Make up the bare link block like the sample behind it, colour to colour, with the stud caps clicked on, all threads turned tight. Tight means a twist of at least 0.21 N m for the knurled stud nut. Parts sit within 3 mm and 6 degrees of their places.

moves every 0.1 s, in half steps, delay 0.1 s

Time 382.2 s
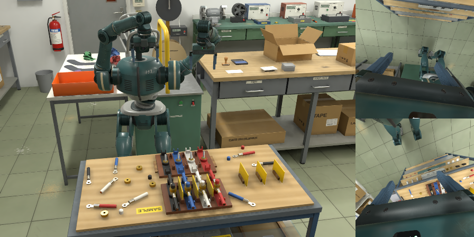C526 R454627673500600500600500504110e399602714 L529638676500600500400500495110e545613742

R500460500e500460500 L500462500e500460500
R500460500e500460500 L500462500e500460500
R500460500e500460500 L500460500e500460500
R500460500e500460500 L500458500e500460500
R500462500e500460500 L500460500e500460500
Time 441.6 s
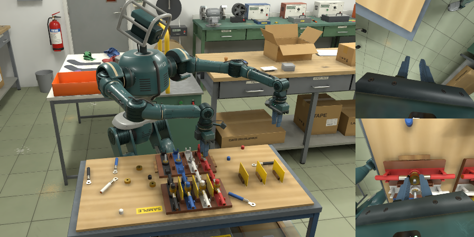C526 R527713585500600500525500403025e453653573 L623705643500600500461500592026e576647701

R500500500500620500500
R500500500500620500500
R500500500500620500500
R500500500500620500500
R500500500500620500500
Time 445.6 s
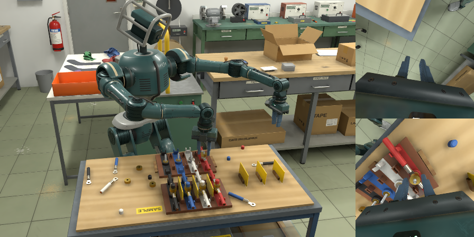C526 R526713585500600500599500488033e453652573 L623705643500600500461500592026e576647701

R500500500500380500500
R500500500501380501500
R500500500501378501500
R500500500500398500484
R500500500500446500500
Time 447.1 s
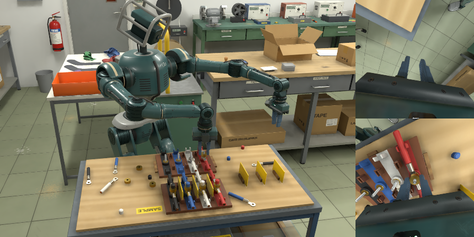C526 R527713585500600499598500481025e453652573 L623705643500600500461500592026e576647701

R500500500500620500500
R500500500500620500500
R500500500500620500500
R500500500500620500500
R500500500500620500500
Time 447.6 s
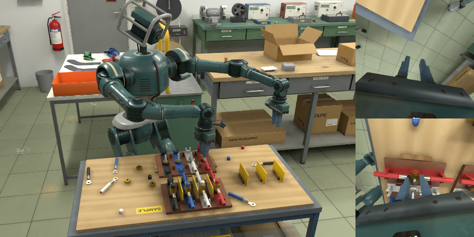C526 R527714585500600500536500407025e453653573 L623705643500600500461500592026e576647701

R500500500500622500500
R500500500500622500500
R500500500500620500500
R500500500499620501500
R500500500499620501500
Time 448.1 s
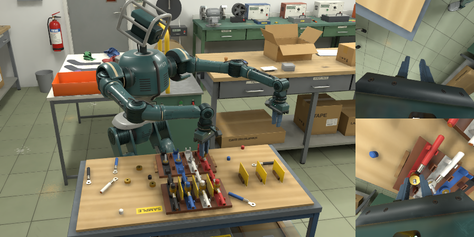C526 R527714585500600500431500427025e453654573 L623705643500600500461500592026e576647701

R500500500499620499500
R500500500499620499500
R500500500500620500500
R500500500500620500500
R500500500500620500500
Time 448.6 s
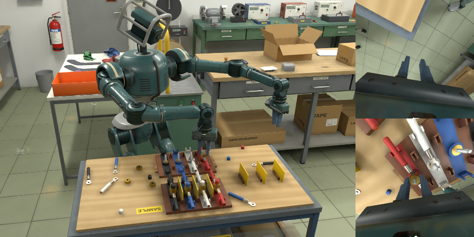C526 R527714585500600500405500530025e452656573 L623705643500600500461500592026e576647701

R500500500500620500500
R500500500500602500500
R500500500500556500500
hold
hold
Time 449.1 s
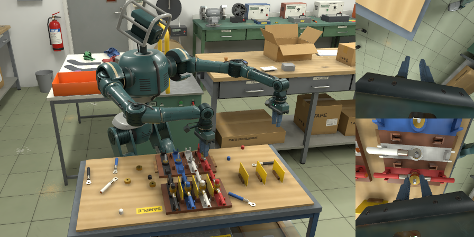C526 R526714585500600500456500590025e452658574 L623705643500600500461500592026e576647701

R500500500500500500510
R500500500500500500508
hold
hold
R500500500500496500500
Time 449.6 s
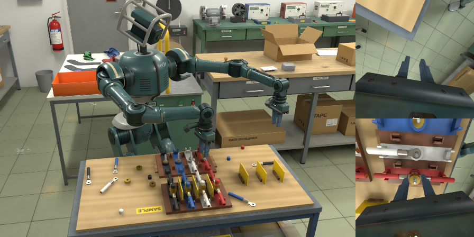C526 R527714585500600500456500590033e452658574 L623705643500600500461500592026e576647701

R500500500500460500500
R500500500500412500500
R500500500500388500500
R500500500500382500500
R500500500500380500500
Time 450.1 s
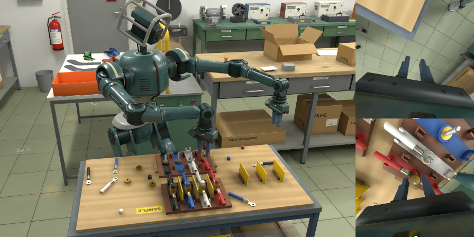C526 R526714585500600500411500545033e452657573 L623705643500600500461500592026e576647701

R500498500500380500500
R500498500500380500500
R500500500500380500500
R500500500500380500500
R500500500500380500500
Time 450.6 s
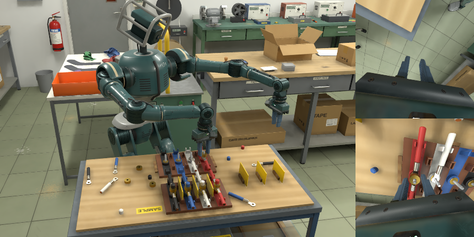C526 R526714585500600500421500439033e453655573 L623705643500600500461500592026e576647701

R500500500501380501500
R500500500501382501500
R500500500500380500500
R500500500500382500484
R500500500500420500500
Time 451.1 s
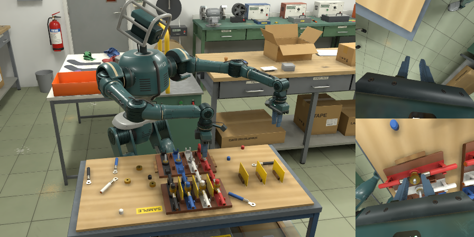C526 R526714585500600500521500402033e453653573 L623705643500600500461500592026e576647701

hold
R500500500500494500500
R500500500500502500500
R500500500500540500500
R500500500500588500500
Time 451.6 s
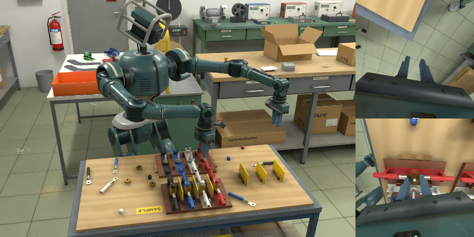C526 R526713585500600499540500408025e453653573 L623705643500600500461500592026e576647701

R500500500500614500500
R500500500500620500490
R500500500499620499500
R500500500499620499500
R500500500500622500500
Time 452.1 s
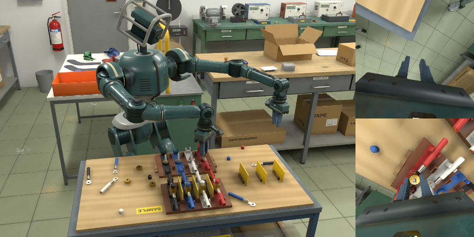C526 R526714585500600500432500427025e453654573 L623705643500600500461500592026e576647701

R500500500500622500500
R500500500500620500500
R500500500500620500500
R500500500500620500500
R500500500500616500500
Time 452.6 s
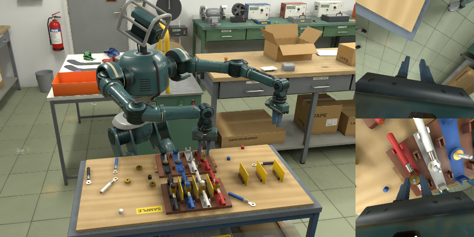C526 R527714585500600500402500520025e452656573 L623705643500600500461500592026e576647701

R499500499500580500500
R499500499500534500500
hold
R500500500
R500500500500502500510
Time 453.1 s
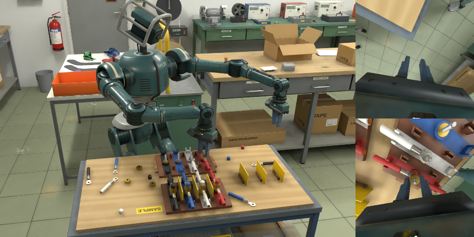C526 R527714585500600500421500561026e452657573 L623705643500600500461500592026e576647701

R500500500500502500508
hold
R496484496500492500500
R491466489500480500500
R478460471500450500500
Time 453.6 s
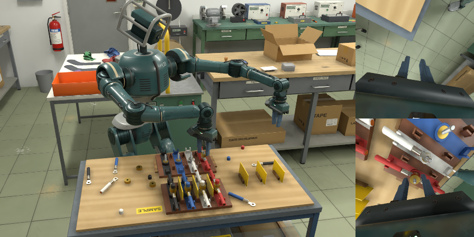C526 R526711585500600500419500558034e452656573 L623705643500600500461500592026e576647701

R464466451500418500492
R457478441500402500500
R455490440500396500500
R455496440499396501500
R455496440499396501500
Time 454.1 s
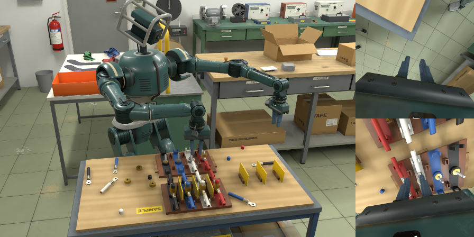C526 R516705571500600500402500482026e442651567 L623705643500600500461500592026e576647701

R455496440501396501500
R457498441501398501500
R464498454500418500500
R477498469500442500500
R488500483500468500500
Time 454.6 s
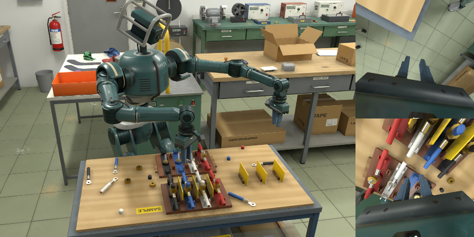C526 R505704556500600500453500412026e430649562 L623705643500600500461500592026e576647701

hold
hold
hold
B500501499
B500503493
B500506484
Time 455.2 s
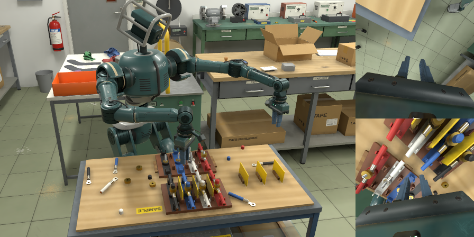C526 R504704555500600500457500410026e429649562 L623705643500600500461500592026e576647701

B500510475
B501515466
B501518457
B502522449
B502524443
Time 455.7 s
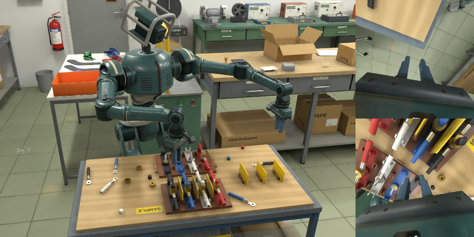C526 R494704553500600500446500416026e422649568 L623705625500600500473500596026e582647691

B502527436
R500500500 B502529431
B503531426
B503532423
B503533420
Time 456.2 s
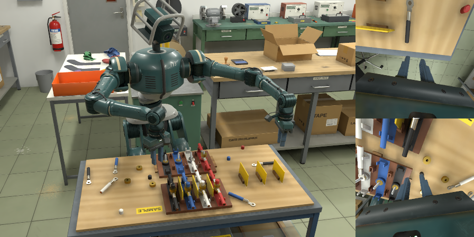C526 R472704553500600500426500432026e407649586 L616705590500600500498500600026e593647665

B503534419
B503534419
B503534420
B503533422
B503531424
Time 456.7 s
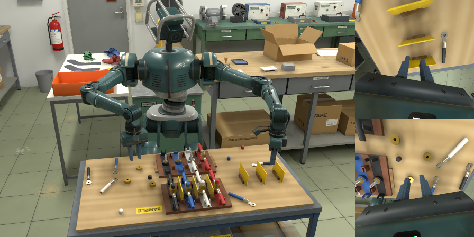C526 R448704561500600500409500458026e395649611 L596705552500600500529500596026e597647631

B503529429
B503528434
B502525441
B501522447
B501519454
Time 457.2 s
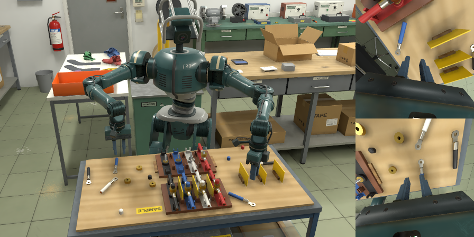C526 R429704573500600500401500484026e392649639 L569705525500600500553500585026e590647597

B501516462
B501512472
B500508481
B500504490
hold
